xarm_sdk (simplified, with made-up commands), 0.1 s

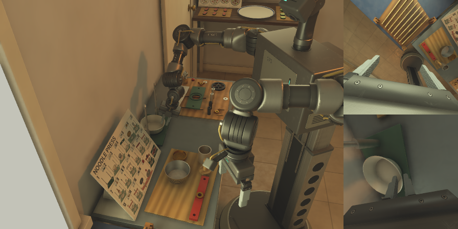R 484 -415 70, 29 -16 -95, -83 46 -33, 17. L 517 391 471, 0 0 -100, 0 -100 0, 110. Base. Camera 831 888 1168, -22 -76 -61, -95 31 -4
right.set_servo_cartesian([484.3, -414.9, 69.6, -161.0, 0.0, -119.0])
right.set_gripper_position(129)
left.set_servo_cartesian([517.1, 390.8, 471.4, -180.0, 0.0, 0.0])
left.set_gripper_position(850)
base.move(0.0, 0.0, 0.0)

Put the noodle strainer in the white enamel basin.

right.set_servo_cartesian([475.3, -394.5, 96.1, -161.3, 0.1, -116.7])
left.set_servo_cartesian([516.9, 391.1, 471.5, -180.0, 0.0, 0.0])
